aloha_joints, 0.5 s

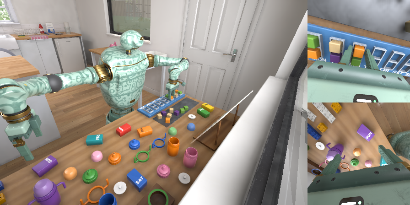R joints 147 78 -113 50 -148 138 -145, 417 -709 983, 1 0 -100, -87 49 0, 110. L joints 104 46 -87 126 126 -112 115, 438 166 845, 0 0 -100, -3 -100 0, 37. Torso joints 178. Base. Camera 991 -730 1411, -54 66 -51, 76 65 4
[1.813, 0.798, -1.522, 2.198, 2.194, -1.957, 2.010, 0.34, 2.571, 1.370, -1.966, 0.864, -2.584, 2.414, -2.531, 1.00, 0.178, 0.000, 0.000, 0.000]

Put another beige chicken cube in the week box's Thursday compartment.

[1.908, 0.621, -1.545, 2.021, 2.269, -1.956, 2.221, 0.34, 2.576, 1.371, -1.968, 0.867, -2.588, 2.418, -2.533, 1.00, 0.178, 0.000, 0.000, 0.000]
